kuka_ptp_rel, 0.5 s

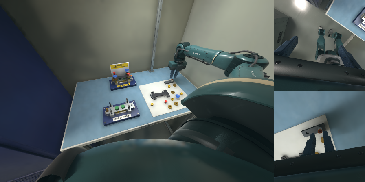R joints 65 80 -70 72 -92 84 -164, 409 -597 59, 0 0 -100, -42 -91 0, 21. L joints 148 56 -109 121 -48 99 -116, 300 217 337, 0 0 -100, 0 -100 0, 110. Torso joints 453. Base. Head -34 46. Camera 96 -46 479, 58 -40 -71, -57 -82 0

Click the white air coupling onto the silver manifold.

R: PTP_REL {A1 2.91, A2 -0.46, A3 -7.22, A4 -0.98, A5 1.77, A6 -4.03, A7 -0.31}
L: PTP_REL {A1 0.10, A2 -0.07, A3 0.07, A4 -0.18, A5 0.13, A6 0.15, A7 -0.03}
SET_torso({t1 -1.2})
